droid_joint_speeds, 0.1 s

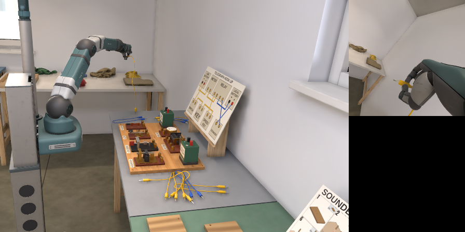R joints -51 38 60 10 4, 551 641 407, 32 48 -82, 56 60 57, 1, tips 19 35 106, 19 56 108, 6 46 63. Torso joints 649. Base. Camera -13 -1443 755, 39 86 -33, 92 -39 7

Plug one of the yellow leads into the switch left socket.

[0.05, -0.09, 0.74, -0.64, -0.89, 1.00, 0.000, 0.000, 0.000, 0.000, 0.000, 0.000, 0.000, 0.000, 0.000, 0.000, 0.000, 0.000, 0.00]
